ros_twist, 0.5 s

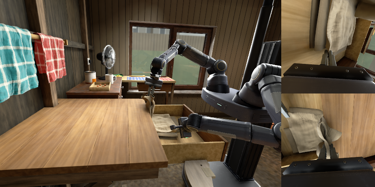R 605 -66 890, 20 0 -98, 98 -1 20, 10. L 430 72 698, 0 -74 -67, 0 -67 74, 3. Base. Camera 761 783 1156, -10 -95 -28, -99 10 4

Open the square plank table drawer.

right_twist: {linear: {x: 0.000, y: 0.000, z: 0.000}, angular: {x: 0.00, y: 0.00, z: 0.00}}
right_gripper: {position: 0.006}
left_twist: {linear: {x: 0.025, y: 0.022, z: 0.003}, angular: {x: 0.00, y: 0.00, z: 0.00}}
left_gripper: {position: 0.001}
cmd_vel: {linear: {x: 0.000, y: 0.000}, angular: {z: 0.000}}
